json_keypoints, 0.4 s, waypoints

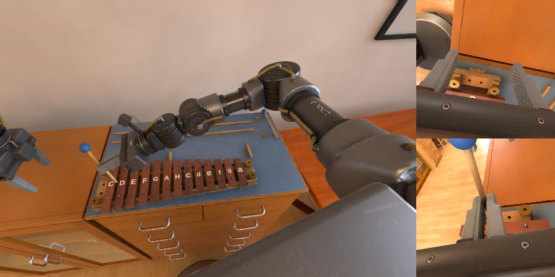R 476 133 1094, 4 94 -34, 99 -9 -11, 5. L 515 294 1097, 0 0 -100, 96 -27 0, 70. Base. Camera 122 -29 1522, 60 -25 -76, -39 -92 0
{"right": {"points": [471.1, 20.4, 1135.6, 463.4, 134.1, 1095.8, 488.6, 131.9, 1092.9]}, "left": {"points": [515.2, 293.1, 1216.8, 558.4, 281.6, 1096.7, 471.8, 305.5, 1096.9]}, "base": [0.0, 0.0, 0.000]}

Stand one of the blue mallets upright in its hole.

{"right": {"points": [473.0, 66.1, 1111.5, 459.1, 181.8, 1081.3, 479.1, 182.5, 1081.3]}, "left": {"points": [515.1, 292.8, 1217.0, 558.2, 281.3, 1096.9, 471.7, 305.2, 1097.1]}}
